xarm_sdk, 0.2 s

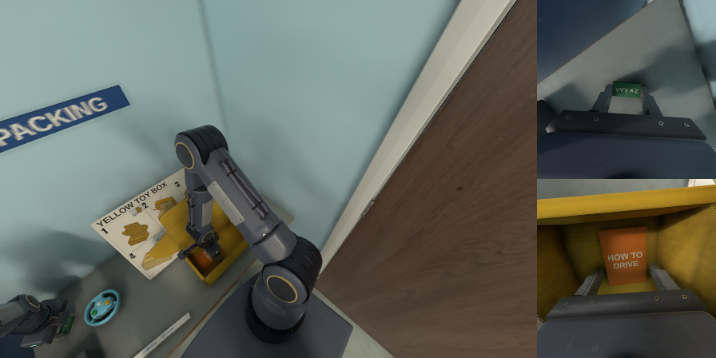R 396 -151 21, 8 -1 -100, 100 -5 9, 85. L 586 320 18, 11 13 -99, 77 -64 0, 49. Base. Camera 22 -61 827, 41 -51 -75, -78 -62 0
right.set_servo_cartesian([396.3, -150.7, 20.9, 175.1, 0.3, 87.1])
right.set_gripper_position(655)
left.set_servo_cartesian([586.4, 319.6, 18.0, 179.8, -9.9, 50.5])
left.set_gripper_position(377)
base.move(0.0, 0.0, 0.0)

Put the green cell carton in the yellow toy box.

right.set_servo_cartesian([396.2, -150.4, 29.5, 175.1, 0.3, 87.1])
left.set_servo_cartesian([586.0, 320.0, 26.0, 179.7, -9.8, 50.5])
left.set_gripper_position(308)
base.move(0.1, 0.0, 0.0)
